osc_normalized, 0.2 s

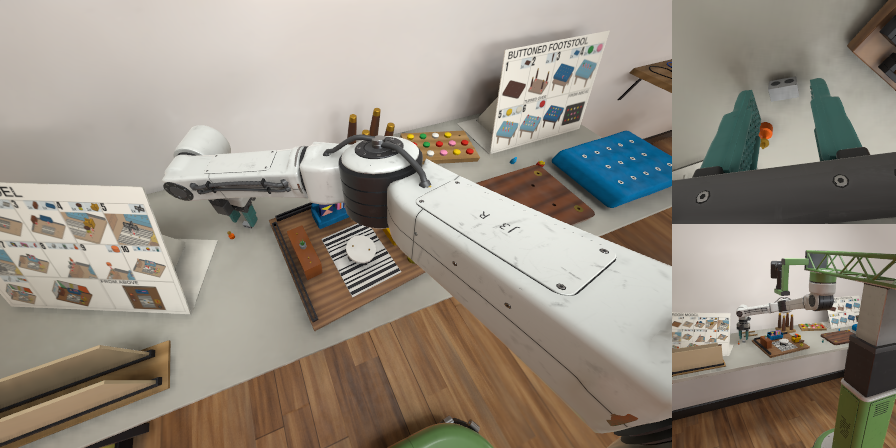R 921 284 41, 0 0 -100, -58 -81 0, 41. Base. Head -20 57. Camera 508 171 559, 51 -18 -84, -34 -94 0

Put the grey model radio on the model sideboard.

[0.002, 0.001, -0.004, -0.001, 0.002, 0.005, 0.12, 0.000, 0.000, 0.000, 0.000, 0.000]
